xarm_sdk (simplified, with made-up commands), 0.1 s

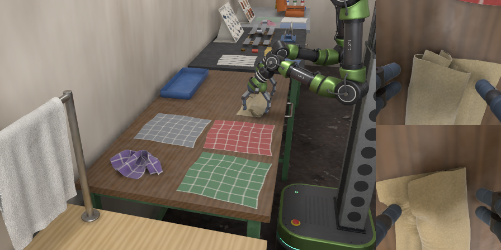R 387 -126 876, 0 0 -100, -100 1 0, 86, tips 0 -52 146, 12 51 147, -12 51 147. L 396 100 876, 0 0 -100, 100 -1 0, 86, tips 0 52 145, 12 -51 147, -12 -51 147. Base. Camera 252 1702 1585, 26 -86 -45, -96 -28 -3
right.set_servo_cartesian([387.1, -126.4, 876.3, -179.8, 0.2, -90.7])
right.set_gripper_position(580)
right.move_thumb(0.0, -52.3, 145.8)
right.move_index(11.5, 50.7, 147.1)
right.move_middle(-11.5, 50.9, 146.8)
left.set_servo_cartesian([395.7, 99.6, 876.1, 180.0, -0.3, 89.6])
left.set_gripper_position(583)
left.move_thumb(0.0, 52.4, 145.4)
left.move_index(11.5, -51.1, 146.5)
left.move_middle(-11.5, -51.1, 146.8)
base.move(0.0, 0.0, 0.0)

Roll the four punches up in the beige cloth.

right.set_servo_cartesian([386.4, -126.5, 860.4, -179.8, 0.2, -90.8])
right.set_gripper_position(582)
right.move_thumb(0.0, -52.0, 145.8)
right.move_index(11.5, 50.6, 147.1)
right.move_middle(-11.5, 50.7, 146.7)
left.set_servo_cartesian([394.5, 99.6, 860.0, 180.0, -0.3, 89.5])
left.set_gripper_position(587)
left.move_thumb(0.0, 52.3, 145.4)
left.move_index(11.5, -51.5, 146.5)
left.move_middle(-11.5, -51.5, 146.7)
base.move(0.1, 0.2, 0.0)
